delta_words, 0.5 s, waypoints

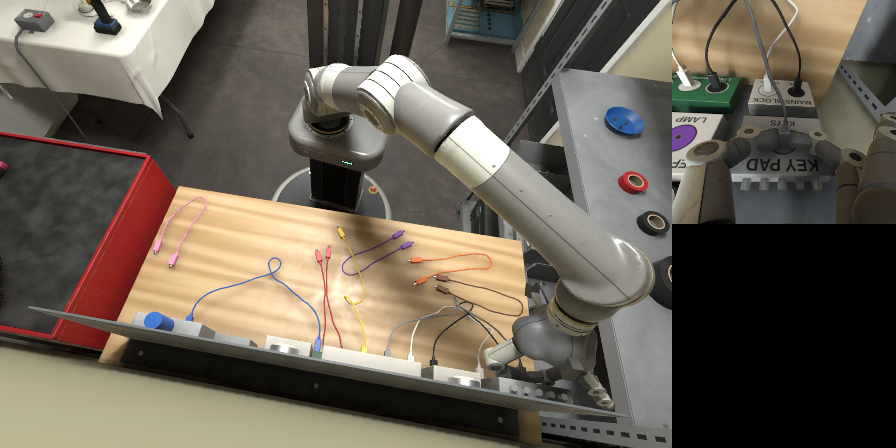R 356 650 26, -2 91 -42, 99 -4 -12, 6, tips 0 -16 157, 30 123 159, 0 13 159, -30 126 155. Base. Camera 1666, 3 89 46, 100 -3 0

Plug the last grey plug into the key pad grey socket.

R up 1 away 3 tipaway 0 close 6t500519486i500503497m500468477r500499499 B501500499
